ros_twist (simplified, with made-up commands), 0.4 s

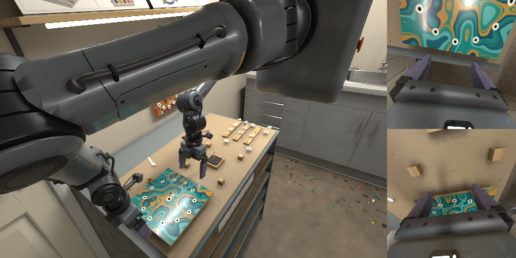R 307 142 76, 0 18 -98, -100 -1 0, 94. L 305 434 75, 0 -17 -98, -100 0 0, 94. Base. Camera -86 584 633, 55 -66 -52, -79 -61 -7

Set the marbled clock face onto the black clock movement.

right_twist: {linear: {x: -0.001, y: 0.011, z: -0.069}, angular: {x: 0.00, y: 0.00, z: 0.00}}
right_gripper: {position: 0.094}
left_twist: {linear: {x: 0.001, y: -0.014, z: -0.070}, angular: {x: 0.00, y: 0.00, z: 0.00}}
left_gripper: {position: 0.094}
cmd_vel: {linear: {x: 0.000, y: 0.000}, angular: {z: 0.000}}
